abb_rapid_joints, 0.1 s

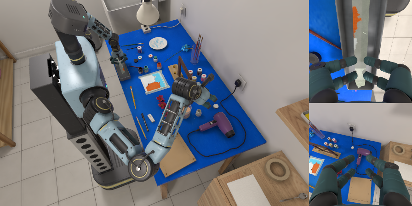R joints 53 69 -25 118 76 -85 113, 520 -298 441, 62 17 -77, 26 -96 -1, 24, tips 19 -20 131, 19 20 131, -19 20 131, -19 -20 131. L joints 45 96 -98 109 72 -39 22, 253 468 30, 0 0 -100, -100 0 0, 11, tips 19 13 109, 19 -14 108, -19 -14 108, -19 13 109. Torso joints 755. Base. Camera 161 -730 1185, 15 54 -83, 94 -34 -5
T_ROB_R: MoveAbsJ [52.9,69.4,-24.9,117.8,76.1,-85.3,112.9], vmax, fine, tool0;
T_ROB_R: g_MoveTo 23.9;
T_ROB_R: Set_thumb [18.9,-20.4,130.7];
T_ROB_R: Set_index [18.6,19.7,131.4];
T_ROB_R: Set_middle [-18.6,19.8,131.0];
T_ROB_R: Set_ring [-18.6,-20.1,130.9];
T_ROB_L: MoveAbsJ [45.2,95.9,-97.8,109.3,72.2,-39.4,21.7], vmax, fine, tool0;
T_ROB_L: g_MoveTo 11.0;
T_ROB_L: Set_thumb [18.6,13.4,108.5];
T_ROB_L: Set_index [18.6,-13.8,108.4];
T_ROB_L: Set_middle [-18.6,-13.8,108.5];
T_ROB_L: Set_ring [-18.6,13.4,108.5];
Set_torso [755.3];
Set_base [0.0,0.0,0.0];

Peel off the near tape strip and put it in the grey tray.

T_ROB_R: MoveAbsJ [52.9,69.5,-24.8,117.9,76.1,-85.2,112.9], vmax, fine, tool0;
T_ROB_R: g_MoveTo 23.8;
T_ROB_R: Set_thumb [18.9,-20.3,130.6];
T_ROB_R: Set_index [18.6,19.7,131.5];
T_ROB_R: Set_middle [-18.6,19.0,130.6];
T_ROB_R: Set_ring [-18.6,-20.1,131.1];
T_ROB_L: MoveAbsJ [44.7,94.7,-98.2,108.2,71.7,-38.6,22.4], vmax, fine, tool0;
T_ROB_L: g_MoveTo 17.4;
T_ROB_L: Set_thumb [18.6,18.4,108.5];
T_ROB_L: Set_index [18.6,-18.8,108.4];
T_ROB_L: Set_middle [-18.6,-17.8,108.5];
T_ROB_L: Set_ring [-18.6,18.4,108.5];
